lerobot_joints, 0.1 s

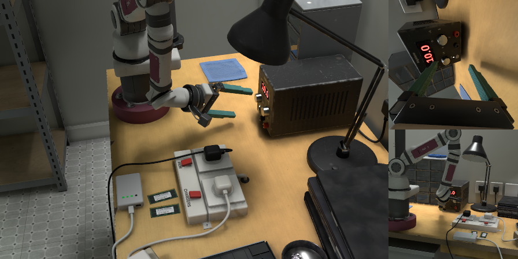R joints -12 52 142 70 77 70, 150 259 74, -25 88 -41, -16 -46 -87, 80. Camera 1109 -11 774, -78 12 -62, 18 98 -4
{"j1.pos": -12.3, "j2.pos": 51.6, "j3.pos": 142.0, "j4.pos": 70.5, "j5.pos": 77.4, "j6.pos": 69.7, "grip.pos": 100}

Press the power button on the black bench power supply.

{"done": true}
